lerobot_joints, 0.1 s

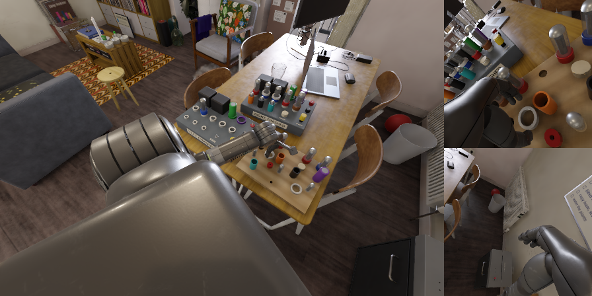R joints 114 38 -75 77 -102 94 -143, 554 -229 1335, 0 0 -100, 100 0 0, 96, tips 15 -12 123, 21 106 124, 4 106 125, -13 107 122, -28 104 102. L joints 5 23 -7 101 6 -70 31, 457 325 801, 0 0 -100, -94 -33 0, 55, tips 15 -12 124, 24 -82 125, 6 -82 125, -10 -40 66, -21 -39 59. Torso joints 369. Base. Head 58 54. Camera 32 61 1451, 31 49 -81, 85 -53 0
{"right_j1.pos": 114.0, "right_j2.pos": 37.9, "right_j3.pos": -75.1, "right_j4.pos": 76.6, "right_j5.pos": -101.8, "right_j6.pos": 94.1, "right_j7.pos": -143.2, "right_grip.pos": 100, "right_thumb_x.pos": 14.9, "right_thumb_y.pos": -12.0, "right_thumb_z.pos": 123.1, "right_index_x.pos": 21.1, "right_index_y.pos": 105.6, "right_index_z.pos": 124.2, "right_middle_x.pos": 3.9, "right_middle_y.pos": 106.3, "right_middle_z.pos": 125.3, "right_ring_x.pos": -12.5, "right_ring_y.pos": 106.7, "right_ring_z.pos": 121.6, "right_little_x.pos": -28.1, "right_little_y.pos": 104.4, "right_little_z.pos": 102.2, "left_j1.pos": 5.2, "left_j2.pos": 23.4, "left_j3.pos": -6.6, "left_j4.pos": 100.6, "left_j5.pos": 6.0, "left_j6.pos": -69.9, "left_j7.pos": 31.2, "left_grip.pos": 58, "left_thumb_x.pos": 15.5, "left_thumb_y.pos": -11.6, "left_thumb_z.pos": 124.1, "left_index_x.pos": 23.9, "left_index_y.pos": -81.9, "left_index_z.pos": 125.4, "left_middle_x.pos": 6.3, "left_middle_y.pos": -81.9, "left_middle_z.pos": 124.9, "left_ring_x.pos": -10.1, "left_ring_y.pos": -40.2, "left_ring_z.pos": 65.7, "left_little_x.pos": -21.1, "left_little_y.pos": -39.0, "left_little_z.pos": 59.3, "t1.pos": 369.4, "forward.pos": 0.0, "left.pos": 0.0, "turn_left.pos": 0.0, "pan.pos": 57.8, "tilt.pos": 54.4}

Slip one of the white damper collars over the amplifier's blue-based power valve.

{"right_j1.pos": 114.0, "right_j2.pos": 37.9, "right_j3.pos": -75.1, "right_j4.pos": 76.5, "right_j5.pos": -101.8, "right_j6.pos": 94.1, "right_j7.pos": -143.2, "right_grip.pos": 100, "right_thumb_x.pos": 14.9, "right_thumb_y.pos": -12.0, "right_thumb_z.pos": 123.1, "right_index_x.pos": 21.1, "right_index_y.pos": 105.6, "right_index_z.pos": 124.3, "right_middle_x.pos": 3.9, "right_middle_y.pos": 106.3, "right_middle_z.pos": 125.3, "right_ring_x.pos": -12.6, "right_ring_y.pos": 106.7, "right_ring_z.pos": 121.6, "right_little_x.pos": -28.2, "right_little_y.pos": 104.3, "right_little_z.pos": 102.2, "left_j1.pos": 5.1, "left_j2.pos": 23.1, "left_j3.pos": -6.6, "left_j4.pos": 100.0, "left_j5.pos": 5.5, "left_j6.pos": -69.6, "left_j7.pos": 31.5, "left_grip.pos": 58, "left_thumb_x.pos": 15.5, "left_thumb_y.pos": -11.7, "left_thumb_z.pos": 124.1, "left_index_x.pos": 23.8, "left_index_y.pos": -82.0, "left_index_z.pos": 125.4, "left_middle_x.pos": 6.3, "left_middle_y.pos": -82.0, "left_middle_z.pos": 124.9, "left_ring_x.pos": -10.2, "left_ring_y.pos": -40.2, "left_ring_z.pos": 65.7, "left_little_x.pos": -20.7, "left_little_y.pos": -39.0, "left_little_z.pos": 59.3, "t1.pos": 369.4, "forward.pos": 0.1, "left.pos": 0.0, "turn_left.pos": 0.0, "pan.pos": 57.7, "tilt.pos": 54.4}
